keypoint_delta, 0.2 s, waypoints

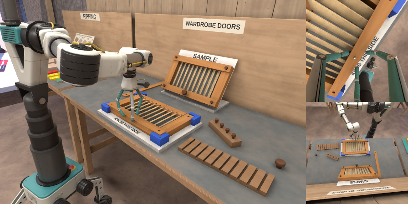R -105 487 885, -1 100 -1, -73 -1 -69, 65, tips 0 -36 200, 35 21 200, -35 20 200. Base. Camera 549, 0 42 91, 100 0 0

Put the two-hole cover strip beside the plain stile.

R501484503502500503497500496t500496500i500501501m500500500 B500500500
